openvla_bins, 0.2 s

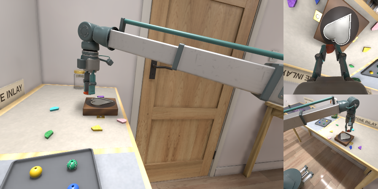R -223 -21 646, -12 95 28, 71 28 -65, 27. Base. Camera 1227, 12 -95 -28

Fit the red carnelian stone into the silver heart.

138 136 135 125 147 134 58 128 128 128
